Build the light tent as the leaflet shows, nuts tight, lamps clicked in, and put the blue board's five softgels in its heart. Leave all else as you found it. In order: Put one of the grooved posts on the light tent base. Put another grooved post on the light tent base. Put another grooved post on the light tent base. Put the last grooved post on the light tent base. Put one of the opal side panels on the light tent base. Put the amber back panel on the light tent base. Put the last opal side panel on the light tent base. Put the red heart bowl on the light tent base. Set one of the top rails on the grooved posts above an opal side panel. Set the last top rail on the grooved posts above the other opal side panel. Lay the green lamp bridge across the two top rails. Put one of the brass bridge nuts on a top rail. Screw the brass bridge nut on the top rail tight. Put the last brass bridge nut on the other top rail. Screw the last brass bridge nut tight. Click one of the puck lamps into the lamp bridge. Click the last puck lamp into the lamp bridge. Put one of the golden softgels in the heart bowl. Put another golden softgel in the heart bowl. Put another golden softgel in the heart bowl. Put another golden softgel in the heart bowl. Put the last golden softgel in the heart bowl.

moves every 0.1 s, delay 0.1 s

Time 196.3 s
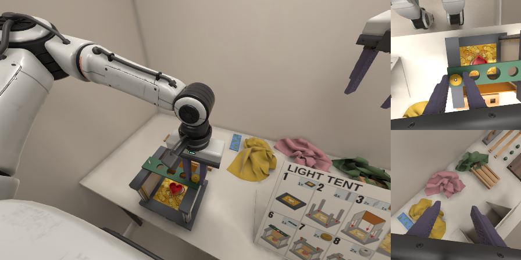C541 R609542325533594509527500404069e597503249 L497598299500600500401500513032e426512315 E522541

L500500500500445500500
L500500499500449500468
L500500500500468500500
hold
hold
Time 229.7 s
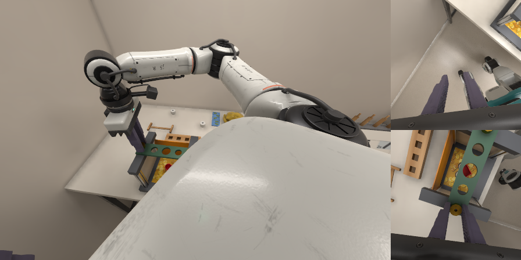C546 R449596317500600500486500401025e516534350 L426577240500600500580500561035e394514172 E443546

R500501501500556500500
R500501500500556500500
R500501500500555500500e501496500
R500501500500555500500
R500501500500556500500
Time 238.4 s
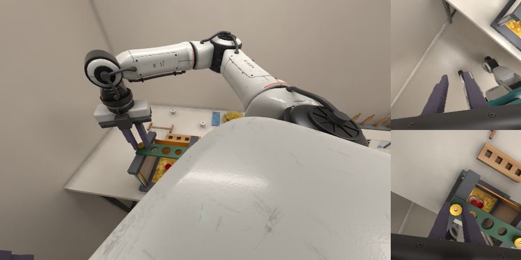C546 R449596317500600500600500501025e517531350 L426577240500600500580500561035e394514172 E443546

R500500501500555500500
R500500500500555500500
R500500500500552500510
R500500500500532500507
R500500500500511500500
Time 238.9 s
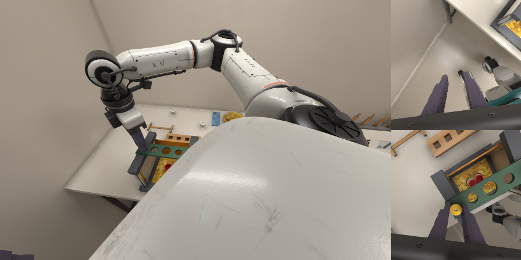C546 R449596317500600500563500422035e517530350 L426577240500600500580500561035e394514172 E443546

hold
hold
hold
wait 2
R500500500500476500500
R500500500500453500500e500500500
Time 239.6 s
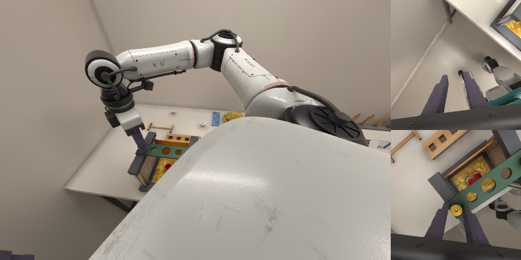C546 R449596317500600500565500424032e517530350 L426577240500600500580500561035e394514172 E443546

R500500500500446500500
R500500500500445500500
R500500500500444500500
R500500500500445500500
R500500500500445500500e501498500
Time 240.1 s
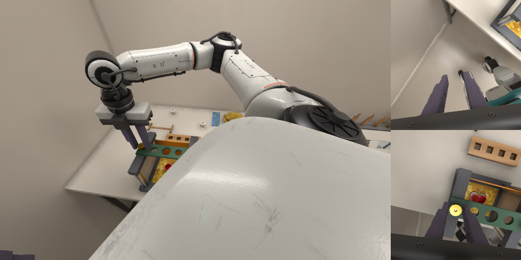C546 R449596317500600500598500518032e517531350 L426577240500600500580500561035e394514172 E443546

R500500500500445500500
R500500500500445500500
R500500500500445500500
R500500500500445500500
R500500500500445500500
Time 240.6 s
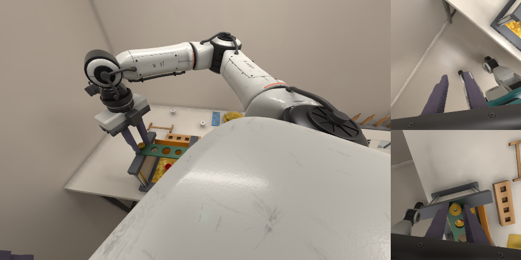C546 R449596317500600500533500594032e516532350 L426576240500600500580500561035e394514172 E443546

R500500500500445500500e500500500
R500500500500445500500
R500500500499444500500
R500501500499444500500
R500500500500445500500
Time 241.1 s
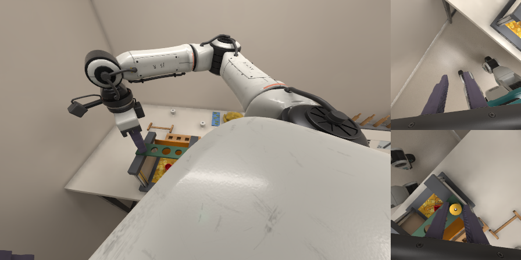C546 R449596317500600499433500575032e517533350 L426577240500600500580500561035e394514172 E443546

R500500500500445500500e500499500
R500500500500445500500
R500500501500445500500
R500500500500445500500
R500500500500445500500
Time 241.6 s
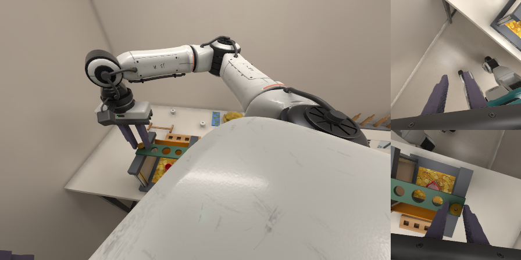C546 R449596317500600499402500479032e516534350 L426577240500600500580500561035e394514172 E443546

R500500500500445500500e500499500
R500500500500445500500
R500500500500445500500
R500500500500449500468
R500500500501468500500
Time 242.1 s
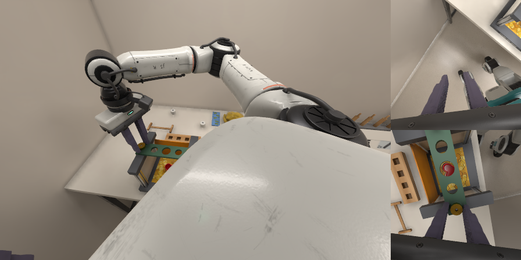C546 R449596317500600499470500405032e516535350 L426577240500600500580500561035e394514172 E443546

hold
hold
hold
R500500500500500500500
R500500500500504500500
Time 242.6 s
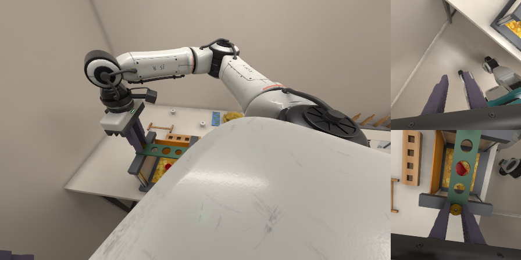C546 R449596317500600500488500401025e516535350 L426577240500600500580500561035e394514172 E443546

R500500500500523500500
R500500500500544500500e500497500
R500501500500554500500
R500501500500555500500
R500501500500555500500
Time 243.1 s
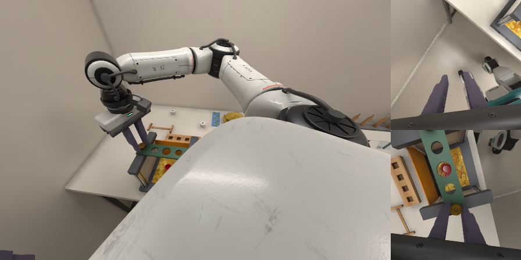C546 R449596317500600500429500430024e516535350 L426577241500600500580500561035e394515173 E443546

R500501501500555500500e501497500
R500501501500555500500
R500501500500555501500
R500501500500555501500
R500501500500556500500e501496500
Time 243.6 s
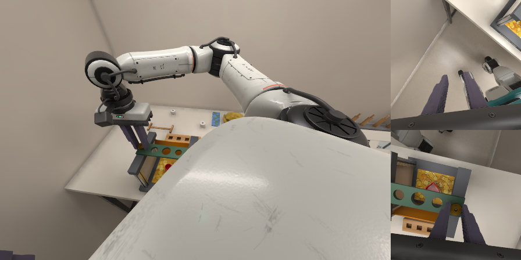C546 R449596317500600500404500527024e516534350 L426577240500600500580500561035e394515172 E443546

R500501501500556500500
R500501501500555500500
R500501501500555500500
R500501500501555500500
R500501500501555500500
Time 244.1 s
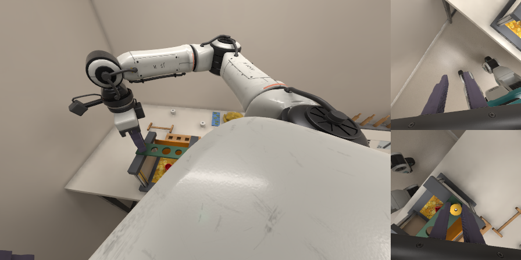C546 R449596317500600499477501597024e517533350 L426577240500600500580500561035e394514172 E443546

R500501501500555500500e501497500
R500501501501555500500
R500501500501556500500
R500501500500556500500
R500501501500555500500e501497500
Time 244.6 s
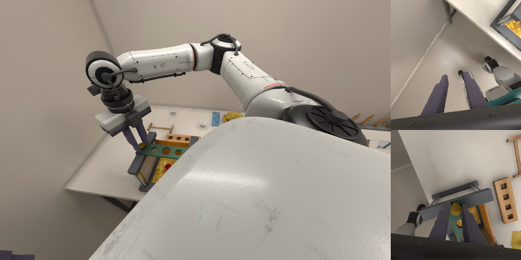C546 R449596317500600500573500568024e517532350 L426577241500600500580500561035e394514172 E443546

R500501501500555500500
R500501500500555500500
R500500500500555500500
R500500500500555500500e499495499
R500500501500555499500
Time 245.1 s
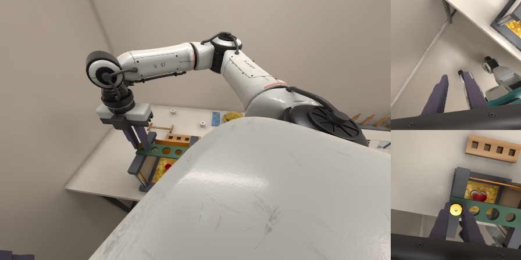C546 R449596317499600500595501470024e517530350 L426577240500600500580500561035e394514172 E443546

R500500501500552499510
R500500500500532500508
R500500500500511500500
hold
hold
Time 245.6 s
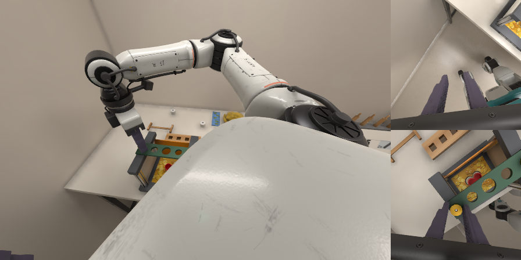C546 R449596317500600500561500421032e517529350 L426576240500600500580500561035e394514172 E443546

hold
hold
R500500500500476500500
R500500500500453500500
R500500500500445500500e500499500
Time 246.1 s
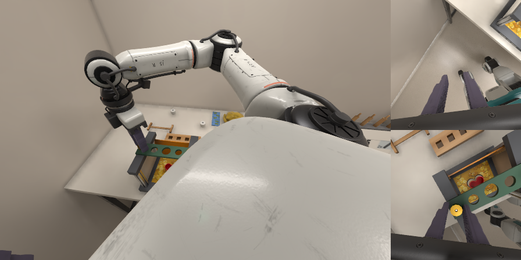C546 R449596317500600500585500447032e516530350 L426577240500600500580500561035e394514172 E443546

R500500500500445500500
R500500500500445500500
R500500500500445500500
R500500500500445500500
R500500500500445500500
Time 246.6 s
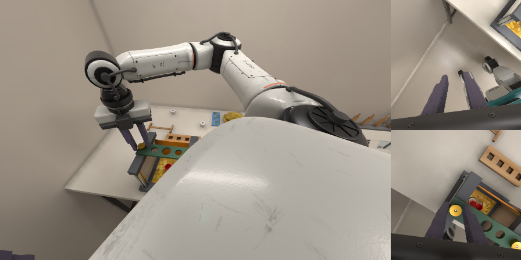C546 R449596317500600500588500548032e516531350 L426577240500600500580500561035e394514172 E443546

R500500500500445500500e500501500
R500500500500445500500
R500500500499445500500
R500500500499445500500
R500500500500445500500e500500500
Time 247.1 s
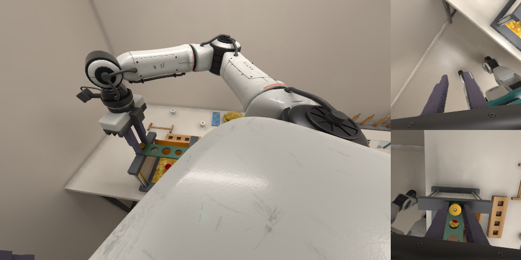C546 R449596317500600500502500600032e517533350 L426577240500600500580500561035e394514172 E443546

R500500500500444500500
R500500500500444500500
R500500500500445500500
R500500500500445500500e500500500
R500500500500445500500
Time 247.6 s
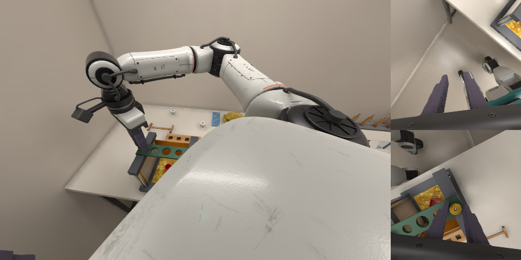C546 R449597317500600500413500550032e516534350 L426577240500600500580500561035e394515172 E443546

R500500500500445500500
R500501500500445500500
R500500500500445500500
R500499500500445500500e498498499
R500500500500445500500
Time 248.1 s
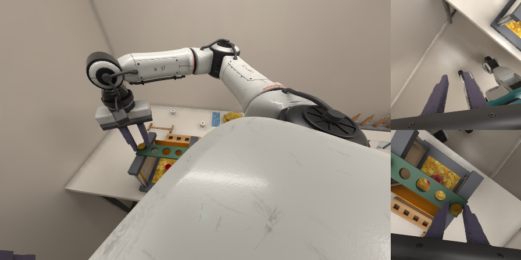C546 R449596317500600500414500449032e516535350 L426577240500600500580500561035e394515172 E443546

R500500500500445500500
R500500500500445499500
R500500500500449500468
R500500500500468500500
hold
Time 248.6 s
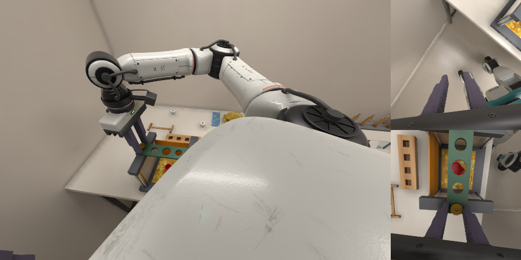C546 R449596317500600500486500401032e516536350 L426577240500600500580500561035e394515172 E443546

hold
R500500500500500500500
hold
R500500500500504500500
R500501500500524500500e501496500
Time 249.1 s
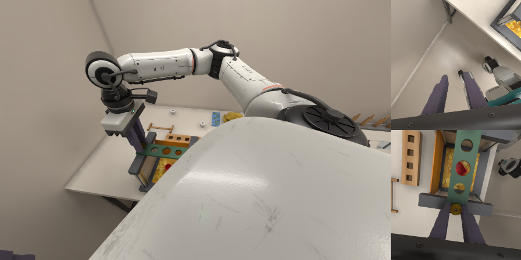C546 R449596317500600500485500401024e516536350 L426577240500600500580500561035e394515172 E443546

R500501500500544500500
R500501500500553500500
R500501500500555500500
R500501500500555500500
R500501501500555500500
